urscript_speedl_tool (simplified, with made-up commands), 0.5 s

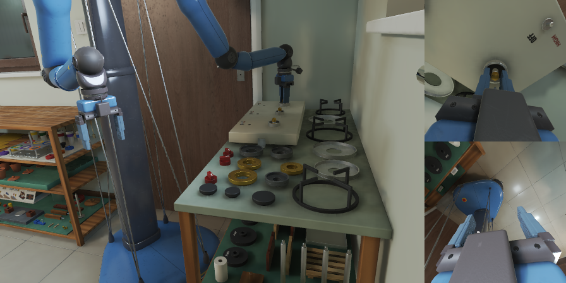R -333 255 825, 0 100 0, -73 0 -69, 94. L 334 306 1458, 0 100 -1, -25 1 97, 24. Base. Camera 384, -2 32 95, 100 7 0

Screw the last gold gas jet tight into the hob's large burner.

right: speedl(in_tool([0.000, 0.000, 0.000, 0.00, 0.00, 0.00]), a=5)
right: rq_move(0)
left: speedl(in_tool([0.000, 0.000, -0.001, 0.00, 0.00, -0.01]), a=5)
left: rq_move(254)
set_base([0.000, 0.000, 0.000])
